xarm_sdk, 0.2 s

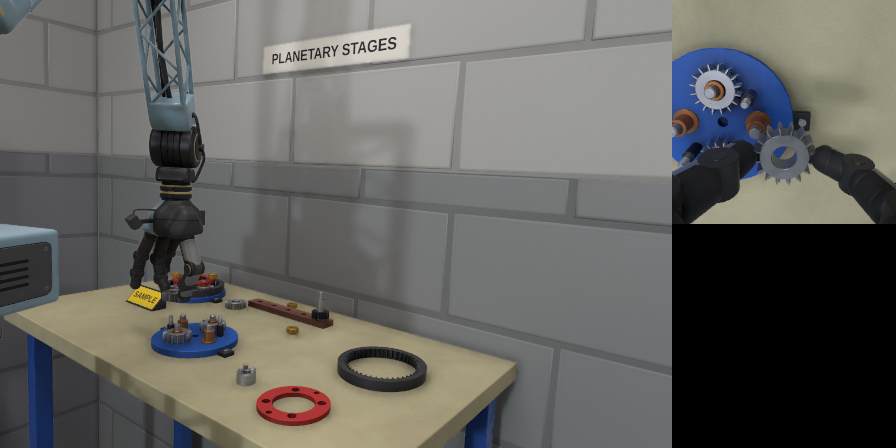R 583 32 98, 1 1 -100, 35 94 1, 42, tips 0 -33 175, 30 95 176, 0 32 177, -30 97 175. Base. Camera -239 -569 348, 94 31 -11, 32 -95 5
arm.set_servo_cartesian([583.1, 31.6, 97.6, 179.2, 0.4, 159.3])
arm.set_gripper_position(235)
arm.move_thumb(0.0, -33.5, 175.3)
arm.move_index(30.3, 94.5, 176.2)
arm.move_middle(0.0, 31.9, 177.5)
arm.move_ring(-30.3, 96.7, 175.4)
base.move(0.0, 0.0, 0.0)

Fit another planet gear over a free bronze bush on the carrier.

arm.set_servo_cartesian([574.0, 6.8, 83.1, 179.2, 0.4, 159.7])
arm.set_gripper_position(152)
arm.move_thumb(0.0, -14.9, 169.6)
arm.move_index(30.3, 95.0, 176.2)
arm.move_middle(0.0, 2.9, 167.5)
arm.move_ring(-30.3, 94.8, 176.5)
